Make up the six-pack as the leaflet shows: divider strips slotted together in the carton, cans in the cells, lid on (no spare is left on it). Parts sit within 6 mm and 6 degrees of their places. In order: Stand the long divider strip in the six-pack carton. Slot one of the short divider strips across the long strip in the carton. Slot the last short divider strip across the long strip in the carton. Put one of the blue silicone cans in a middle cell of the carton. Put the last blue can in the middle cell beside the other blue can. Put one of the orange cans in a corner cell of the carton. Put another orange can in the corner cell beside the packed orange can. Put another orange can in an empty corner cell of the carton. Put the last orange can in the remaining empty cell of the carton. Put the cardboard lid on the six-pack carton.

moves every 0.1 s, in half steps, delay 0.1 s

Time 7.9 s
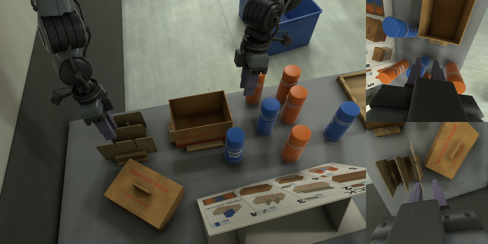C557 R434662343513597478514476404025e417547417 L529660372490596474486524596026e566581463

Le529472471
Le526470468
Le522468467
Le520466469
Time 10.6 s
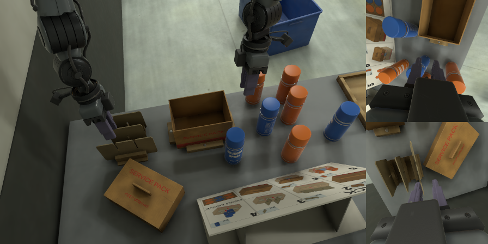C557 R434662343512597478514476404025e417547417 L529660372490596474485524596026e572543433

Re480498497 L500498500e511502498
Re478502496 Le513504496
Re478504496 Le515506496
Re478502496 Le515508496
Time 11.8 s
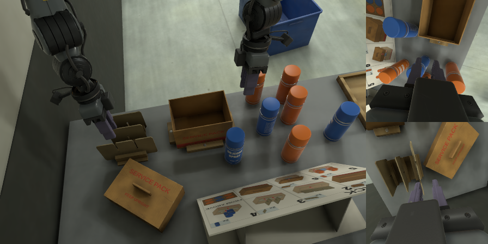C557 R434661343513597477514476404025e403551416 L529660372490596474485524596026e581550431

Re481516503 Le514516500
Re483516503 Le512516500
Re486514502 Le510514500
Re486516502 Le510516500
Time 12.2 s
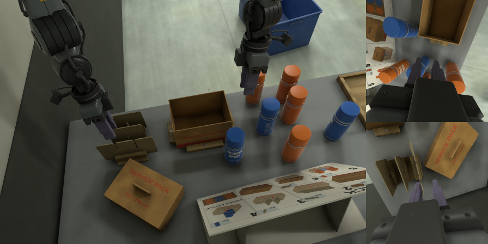C557 R434661343513597477514476404025e399554416 L529660372490596474485524596026e584553431

Re485518504 Le510516502
Re487518504 Le510516502
Re489516504 L500502500e508516501
Re491516503 Le506514501
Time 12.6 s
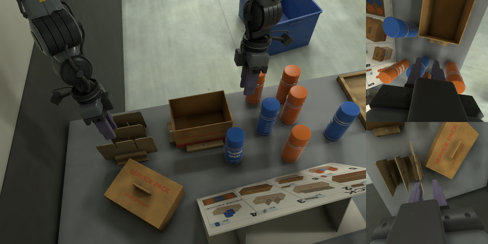C557 R434661343512597477514476404025e396558417 L529660372490596474485524596026e586557431

Re491514503 Le506514501
Re493514503 Le506512501
Re493514503 Le504510503
R500502500e496512501 Le504510501
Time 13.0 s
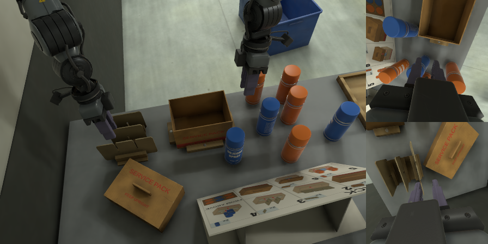C557 R434661343513597477514476404025e394561418 L529660372490596474485524596026e587559432

Re497510504 L500502500
Re498508502 Le502508500
Re498506500 Le502504500
hold
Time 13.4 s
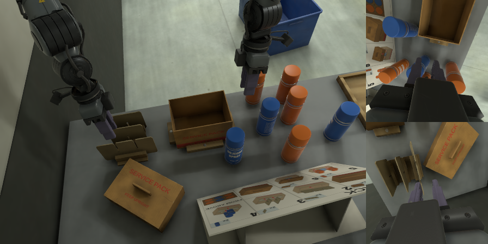C557 R434661343513597477514476404025e393563418 L529660372490596474485524596026e588561432

L500502500
hold
hold
hold
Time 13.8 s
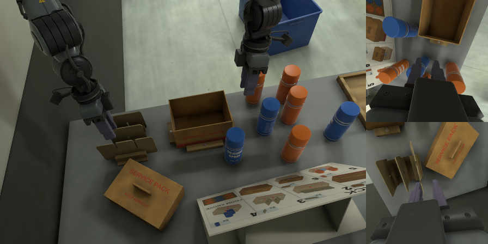C557 R434661343513597478514476404025e393563418 L529660372490596474485524596026e588561432

R488516500508500501500
R474532499516500503500
R463546502524498504500 L500500500
R457552503527498507500
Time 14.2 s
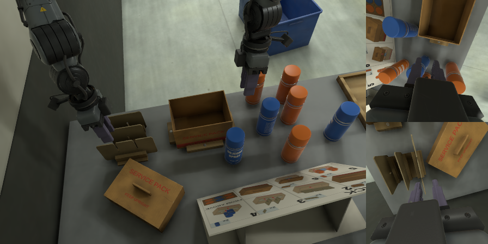C557 R427669343510599491515490402025e400566415 L529660372490596474485524596026e588561432

R465544502522500504500
R478528500516500503500
R486514500
hold
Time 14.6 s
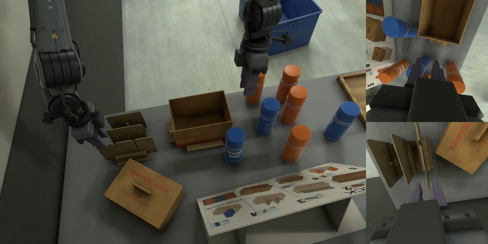C557 R423674343509600501515500401025e413573411 L529660372490596474486524596026e588561432

hold
hold
R500522500500502500500
R500542500
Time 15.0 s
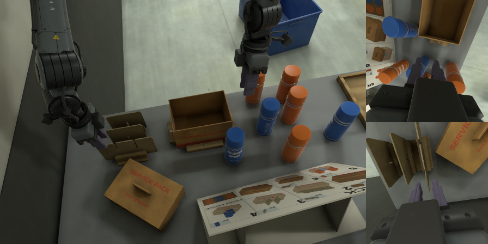C557 R423676343508600501515500401025e414575411 L529660372490596474485524596026e588561432

R502554502
R500552498500502500474
R500540498
R502524500
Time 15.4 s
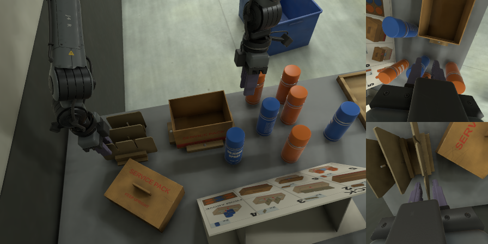C557 R423687343509600502514500401025e422585412 L529660372490596474485524596026e588561432

R498512500
hold
hold
hold
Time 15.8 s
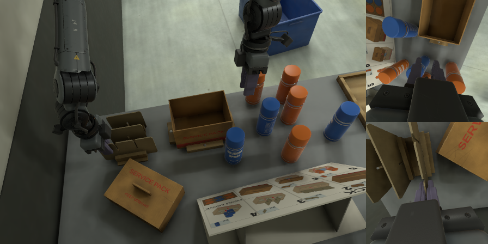C557 R423688343509600501514500401006e422586412 L529660372490596474485524596026e588561432

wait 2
R500472500
R500442500
R496416497
R502402500
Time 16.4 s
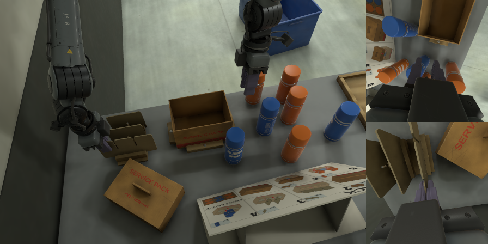C557 R423680343508600501514500401006e414576411 L529660372490596474485524596026e588561432

R511394506
R523398510e464424506
R551426523
R579456534
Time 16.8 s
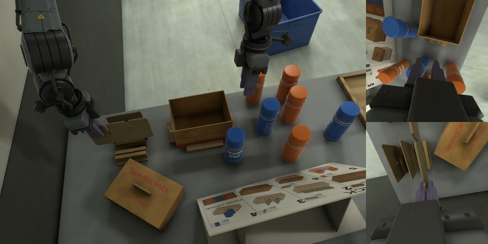C557 R427658344508600500513499401006e405561413 L529660372490596474485524596026e588562432

R596480541502498500500
R600494542
R600500542
R602500542
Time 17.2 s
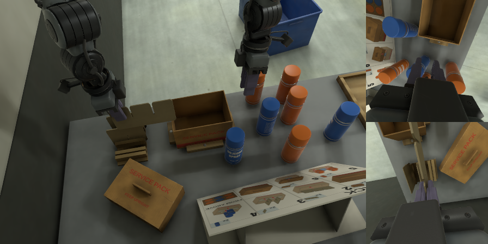C557 R448654353508600501514500401006e408559412 L529660372490596474485524596026e588561432

R602500542e534498490
R600500542e539498488
R595502539e542504489
R585508535e542510489
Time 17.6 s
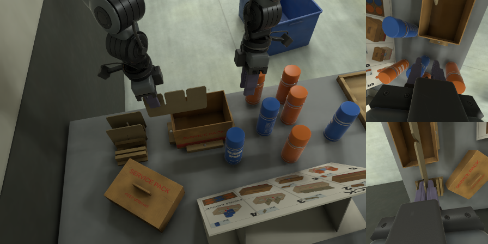C557 R470654362508600501514500401006e416560410 L529660372490596474485524596026e588561432

R555522524e532514493
R523534510500498498500
R504524503
R500506500
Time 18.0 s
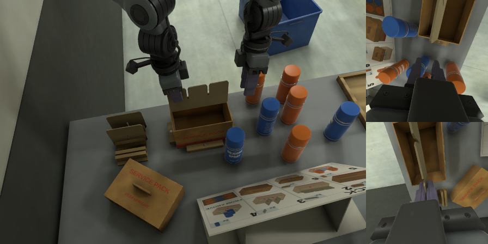C557 R480659366509600502515501401006e421563409 L529660372490596474486524596026e588562432

hold
hold
R498512500500502502500 L480514499508502501500
R498524502 L458526497516502503500
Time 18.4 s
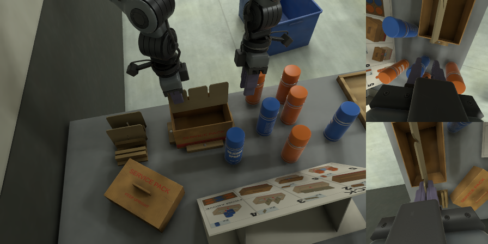C557 R480659366509600502515500401006e421563409 L529661372490596475486523596026e586563431

R498530502498500502500 L445530499520500503500
R500532500 L443534498520500503500
R500542500 L448538497520500503500
R500554500 L454540496518500503500
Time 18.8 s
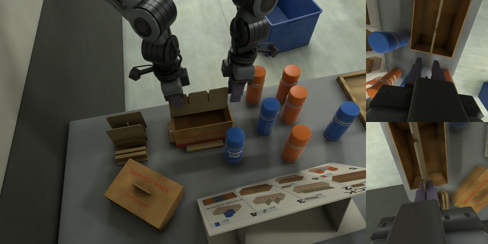C557 R480666366508600501515500401006e423568409 L517668371487599490486509599026e570569427

R500568500 L466544498512500502500
R500576500 L480546501506500501500
R502570502 L492546501
R500558500 L498546500
